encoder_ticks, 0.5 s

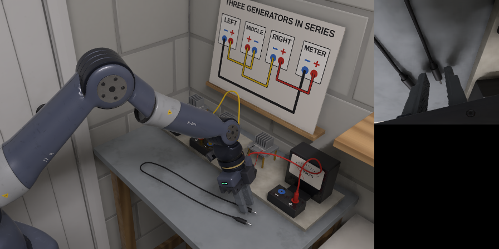R joints 46 59 63 -26 49 74, 430 -493 22, -10 -37 -92, 97 -26 0, 25. Torso joints 526. Camera -298 -570 760, 79 26 -56, 32 -95 0
2575,2724,2760,1756,2603,2890,25,526

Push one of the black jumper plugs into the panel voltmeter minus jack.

2575,2734,2759,1754,2596,2894,25,526
